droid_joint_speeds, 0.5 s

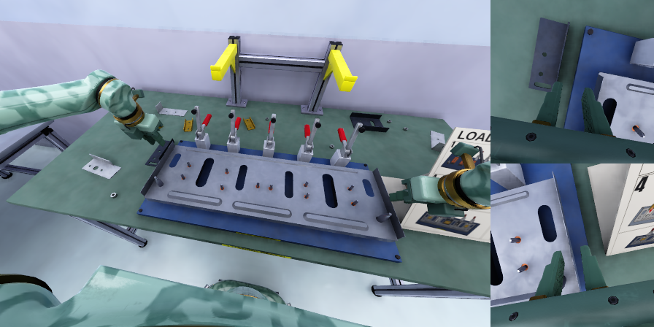R joints 81 84 -80 133 -139 86 27, 420 -353 122, 34 -1 -94, 0 -100 1, 24. L joints 102 70 -102 103 -122 82 11, 514 389 108, 22 -1 -98, -2 -100 1, 28. Torso joints 282. Base. Head 10 52. Camera 163 13 510, 61 11 -79, 17 -98 0

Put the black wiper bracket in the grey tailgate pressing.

[0.00, 0.00, 0.00, 0.00, 0.00, 0.00, 0.00, 0.78, -0.17, -0.40, -0.04, -0.79, 0.29, -0.15, -0.37, 0.75, 0.001, 0.000, 0.000, 0.000, 0.00, 0.00]
